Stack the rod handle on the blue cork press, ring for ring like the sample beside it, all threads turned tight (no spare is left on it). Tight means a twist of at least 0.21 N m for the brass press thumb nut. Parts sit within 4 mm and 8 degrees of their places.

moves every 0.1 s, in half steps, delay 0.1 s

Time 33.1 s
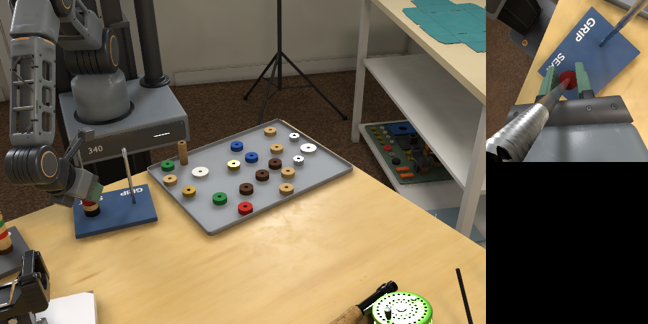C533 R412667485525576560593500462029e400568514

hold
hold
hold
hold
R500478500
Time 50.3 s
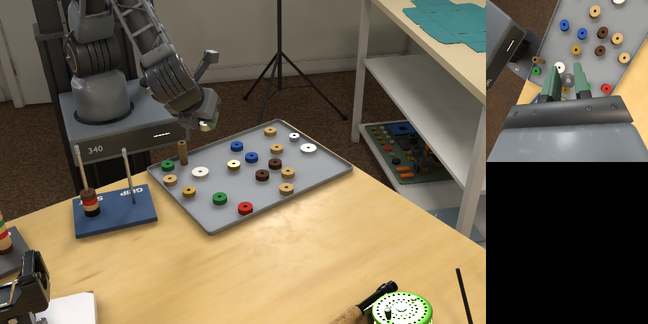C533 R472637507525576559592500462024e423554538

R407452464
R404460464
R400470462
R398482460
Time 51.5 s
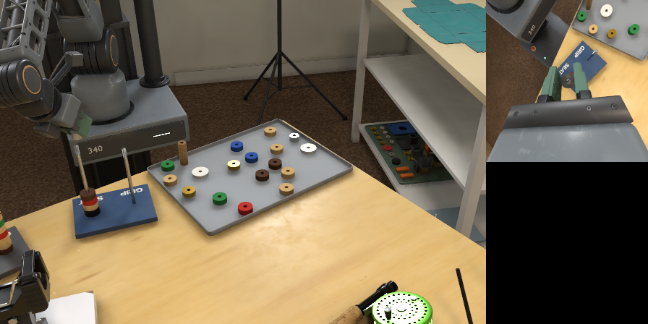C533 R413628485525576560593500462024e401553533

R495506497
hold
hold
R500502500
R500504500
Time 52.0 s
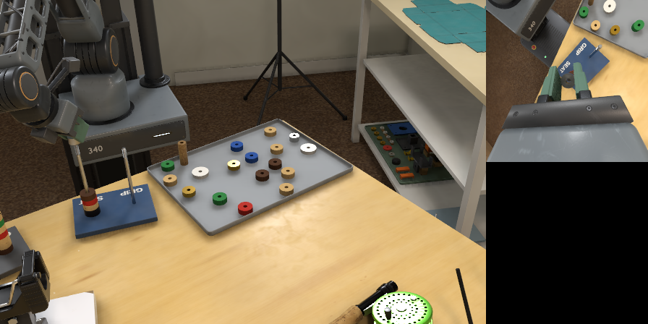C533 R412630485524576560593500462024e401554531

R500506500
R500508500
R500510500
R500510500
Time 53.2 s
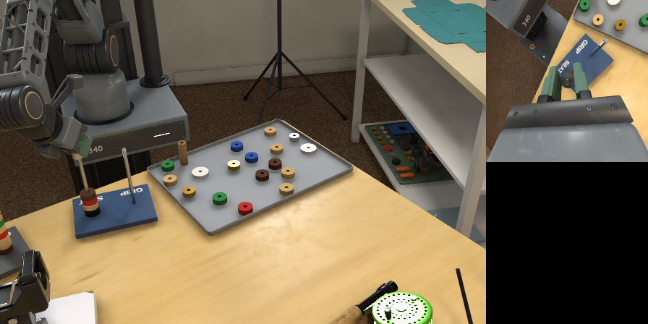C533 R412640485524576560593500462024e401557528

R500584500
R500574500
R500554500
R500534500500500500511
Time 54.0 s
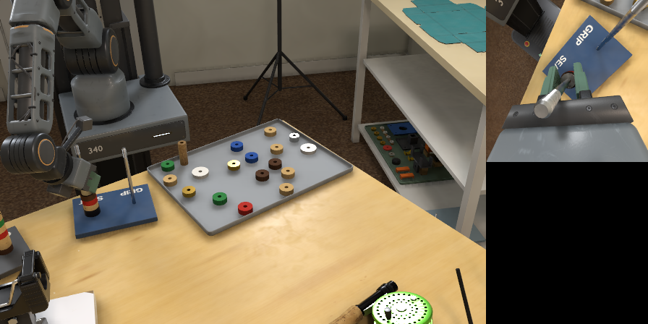C533 R412660485524576560593500462029e401565517

hold
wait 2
R500476500
R500448500
R500420500
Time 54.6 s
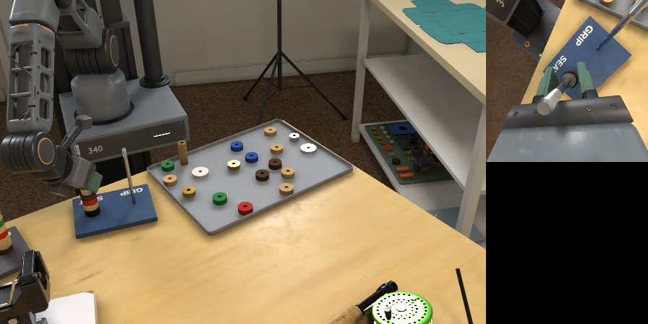C533 R412659485524576560593500462035e401564519

R501400502500500500494
R506392508500502500500
R515398518500504500500
R539426540500508500500
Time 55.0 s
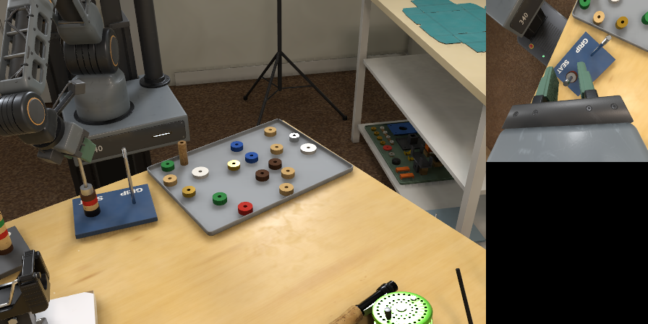C533 R413636486525577559592500461030e401554532

R561458563502512499500
R573490577502516499500
R574514579502516499500
R575532576502516499500
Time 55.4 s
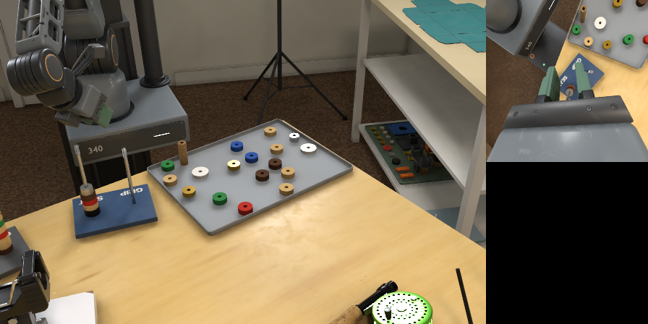C533 R424628497530577557589500454029e403548543

R573544574500516500500
R571554571500516500500
R567560569500516500500
R567562567502516499500
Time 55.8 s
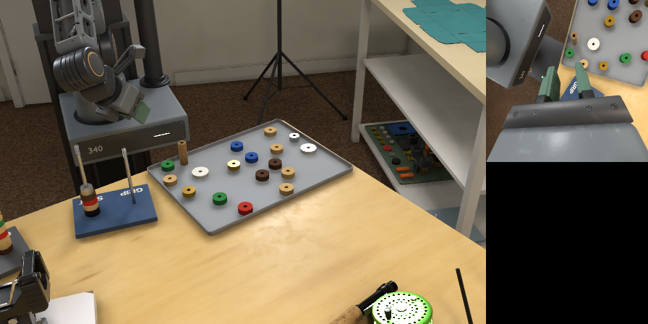C533 R439637513536577553583500444029e406546551

R565562568502514499500
R563562565500514500500
R555562556500512500500
R535558536500508500500
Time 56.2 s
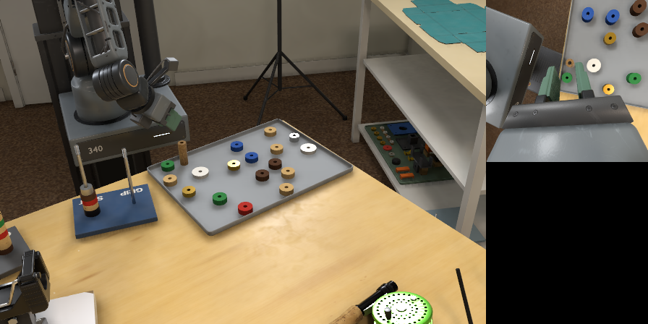C533 R454650527541576550577500436029e411546552

R517548517
R505528506499502498500
R500510503
hold
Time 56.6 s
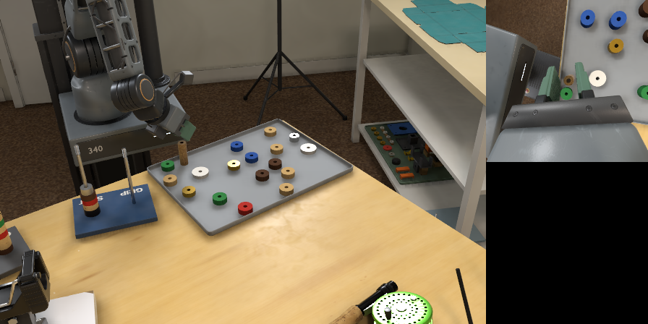C533 R459659533543576548574500433029e416548547

hold
R499524498
R499550498
R500562497
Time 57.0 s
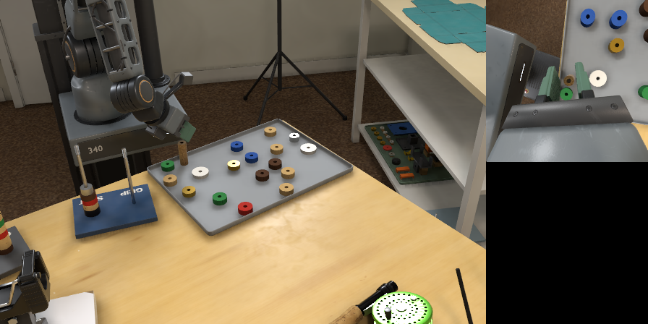C533 R458661533543576548574500433029e416549545

R499562498
R499552498
R499538498
R499518498
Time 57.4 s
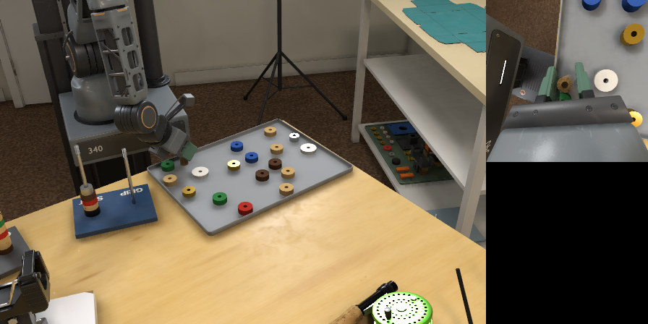C533 R458674532543576548574500433029e423556534

hold
R500500500
R500500500500502500494
hold
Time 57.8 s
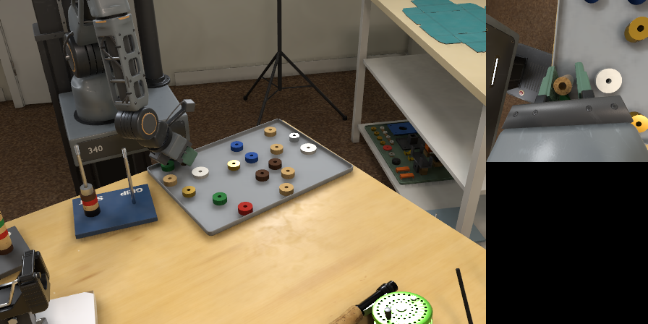C533 R458677532543576548574500433029e424558532

R500500500500500500500
hold
R500500500500500500494
hold
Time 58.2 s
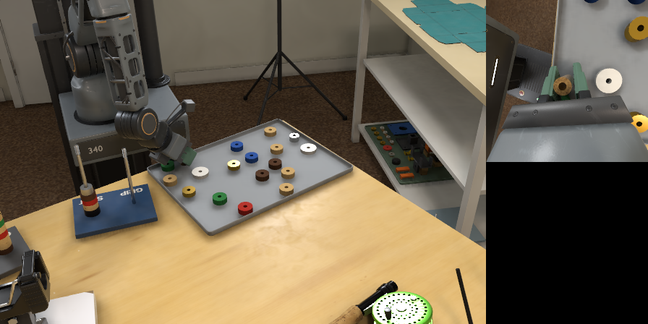C533 R458677532544576548574500433019e424558532

R500500500500500500494
hold
R500500500500500500494
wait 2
R496478498
R491454492500498500500
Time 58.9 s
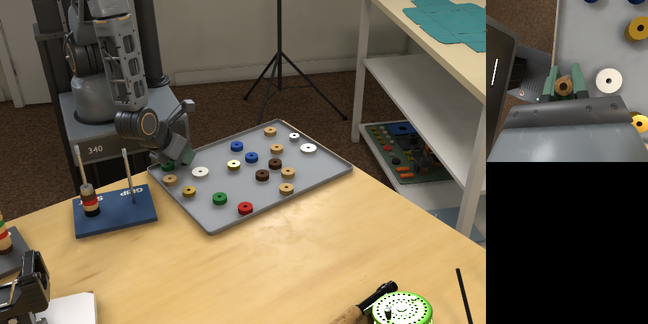C533 R458677532544576548574500433019e424558532

R476432478500494500500
R463424463501492502500
R453420451501490502500
R449420446500488500500
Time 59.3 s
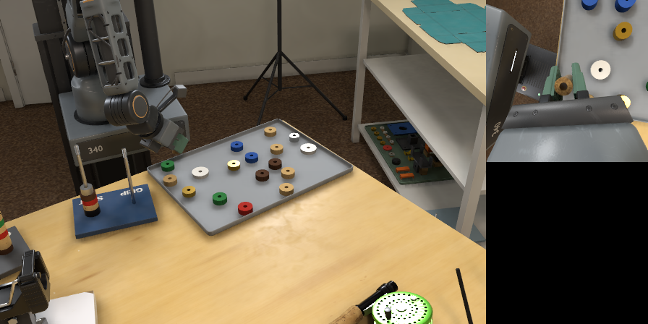C533 R452661526542576549577500436019e413549543

R446422446500486500500
R448422447500488500500
R449422446501488502500
R448424445501488502500
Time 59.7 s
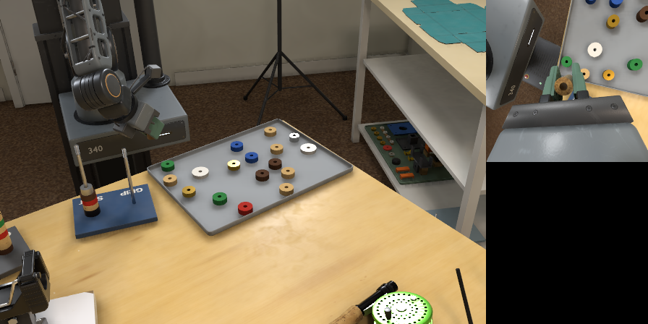C533 R442646516538576552581499442019e408547547

R444428440500486500500
R439436437500486500500
R433452431501484502500
R430468426500484500500
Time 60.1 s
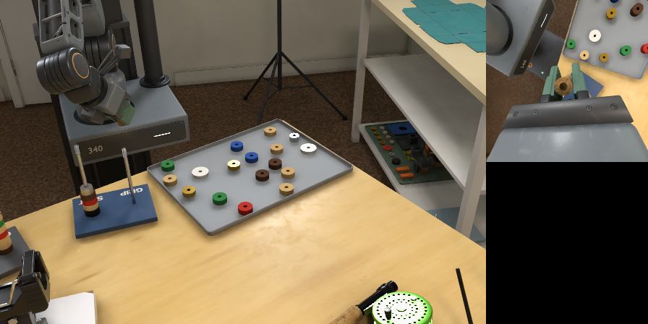C533 R430631503533577555586500449019e404547547

R430484426502484499500
R435498432500484500500
R455514449500490500500
R477524472500494500500
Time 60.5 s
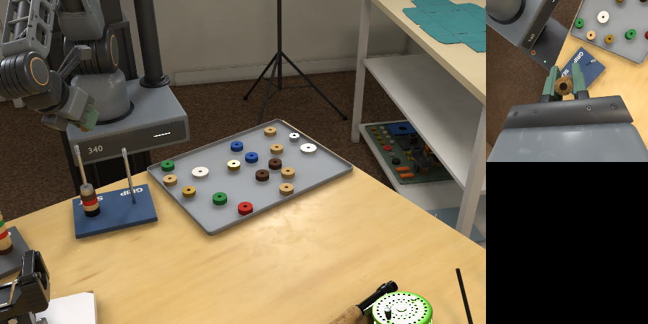C533 R414627487526576559592500460019e401553533

R491520489
hold
hold
R500500500
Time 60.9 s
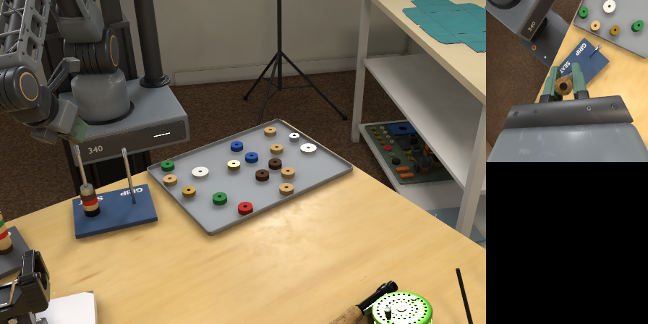C533 R412630485524576560593500462019e401554531

hold
R500504500
R500506500
R499508498
R499510498
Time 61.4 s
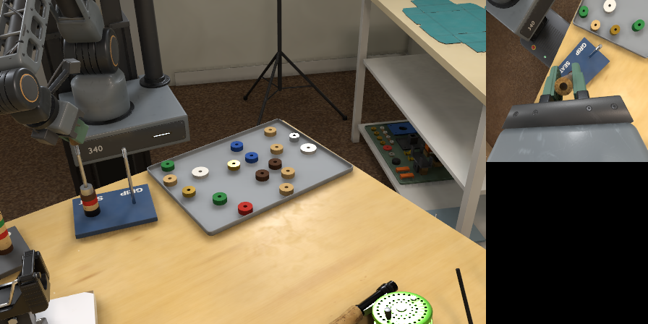C533 R412631485524576560593500462019e401554531

R500512500
R501510502
R500506500
hold
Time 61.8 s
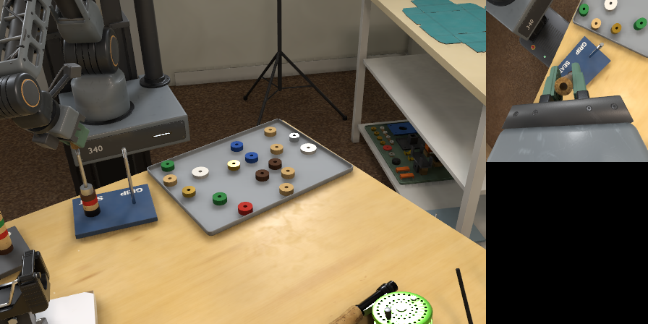C533 R412633485524576560593500462019e401555530

hold
hold
R500520500
R500544500
R500566500
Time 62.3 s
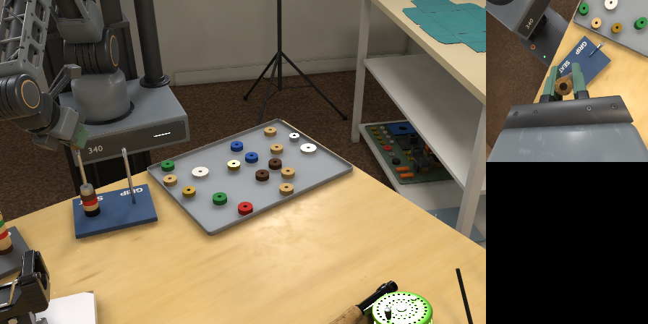C533 R412635485524576560593500462019e401555529

R500574500
R500572500
R500562500
R500546500
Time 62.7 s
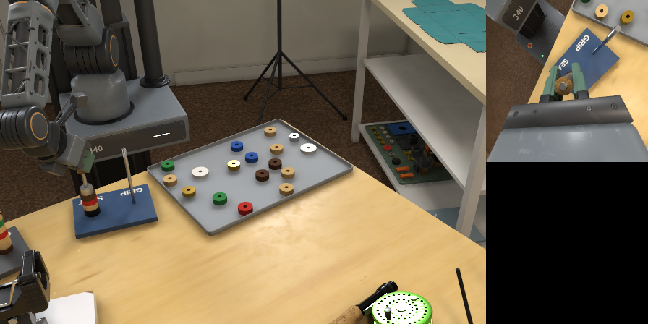C533 R412650485525576560593500462019e401560523

R500530500500500500511
R500514500
hold
hold
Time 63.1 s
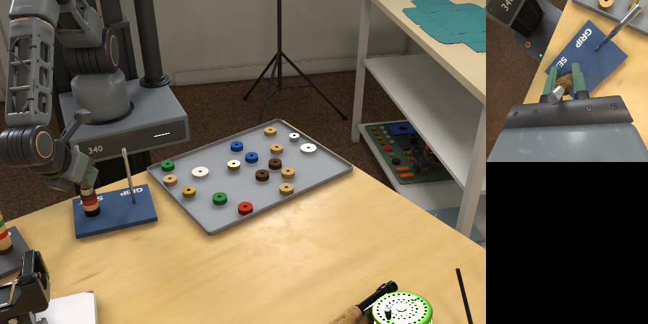C533 R412657485525576560593500462022e401563519

hold
hold
R500476500
R500448500
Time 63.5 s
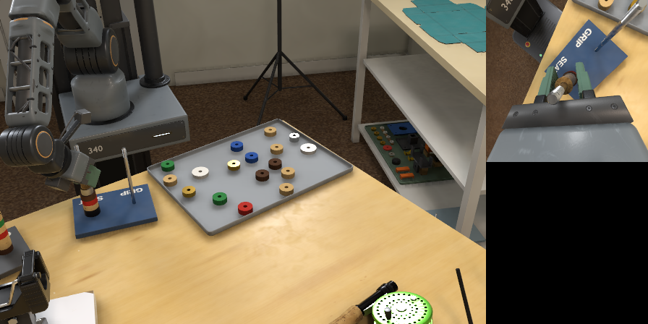C533 R412656485525576560593500462030e401563519

R500418500
R503400500500500500506
R519398513
R540410526500502500500
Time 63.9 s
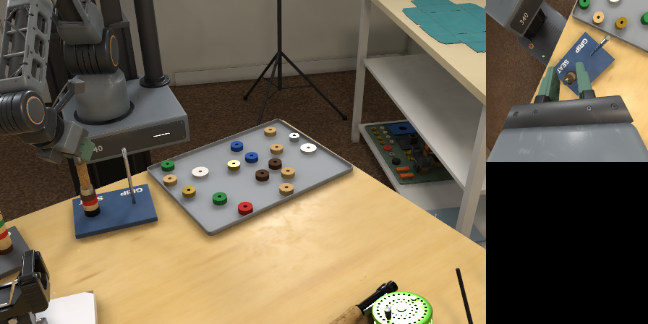C533 R412638485525576560593500462030e401557527

R567442543500506500500
R585474554502506499500
R594490559502506499500
R597496559502506499500
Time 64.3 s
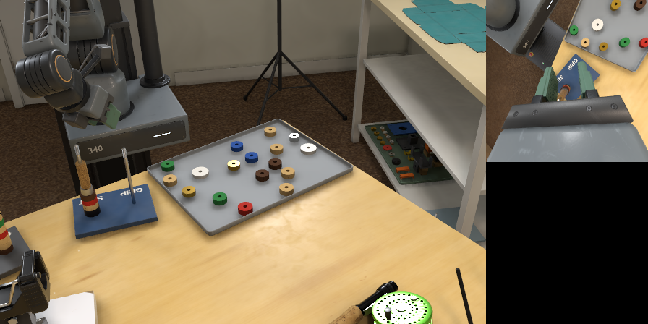C533 R428627494527576559591500459036e405550539

R597502559500506500500
R597506559500506500500
R597512559502508499500
R596520558502508499500
